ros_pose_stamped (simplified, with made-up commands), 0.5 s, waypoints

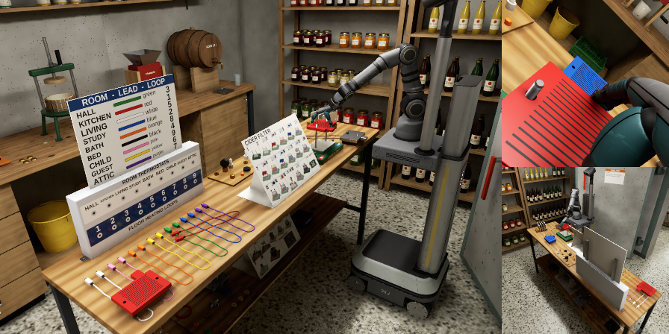R 432 239 160, 1 10 -100, 100 1 1, 81, tips 12 -18 100, 18 93 103, 3 91 104. Base. Camera -411 1893 823, 56 -70 -44, -79 -61 -4
pose: {position: {x: 0.4320, y: 0.2394, z: 0.1604}, orientation: {x: -0.702, y: -0.710, z: -0.039, w: 0.030}}
gripper: {position: 0.0806}
thumb: {thumb_x: 0.0121, thumb_y: -0.0183, thumb_z: 0.0997}
index: {index_x: 0.0185, index_y: 0.0928, index_z: 0.1025}
middle: {middle_x: 0.0028, middle_y: 0.0905, middle_z: 0.1039}
base: {forward: 0.0000, left: 0.0000, turn_left: 0.000}

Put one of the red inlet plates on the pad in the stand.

pose: {position: {x: 0.4314, y: 0.2401, z: 0.0744}, orientation: {x: -0.703, y: -0.709, z: -0.039, w: 0.029}}
thumb: {thumb_x: 0.0115, thumb_y: 0.0003, thumb_z: 0.1050}
index: {index_x: 0.0180, index_y: 0.0815, index_z: 0.1061}
middle: {middle_x: 0.0033, middle_y: 0.0772, middle_z: 0.1053}
base: {forward: 0.0000, left: -0.0002, turn_left: 0.000}
